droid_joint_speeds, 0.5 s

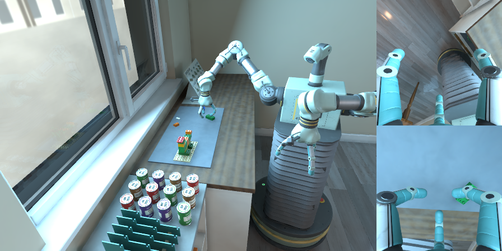R joints 42 141 -84 117 -81 60 -34, 49 -613 78, 1 0 -100, -97 23 -1, 54, tips 0 -35 136, 30 18 136, -30 17 136. L joints 118 6 -98 72 -100 115 -63, 510 -16 240, 0 0 -100, 0 -100 0, 142, tips 0 82 147, 71 -41 147, -71 -41 147. Torso joints 232. Base. Camera 1325 -52 841, -75 -41 -51, -44 89 -7

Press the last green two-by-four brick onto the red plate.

[-0.06, 0.03, -0.42, -0.09, 0.24, -0.38, -0.18, 0.62, 0.000, 0.000, 0.000, 0.000, 0.000, 0.000, 0.000, 0.000, 0.000, 0.00, -0.01, 0.00, -0.01, 0.00, 0.00, 0.00, 0.00, 0.000, 0.000, 0.000, 0.000, 0.000, 0.000, 0.000, 0.000, 0.000, 0.001, 0.000, 0.000, 0.000]
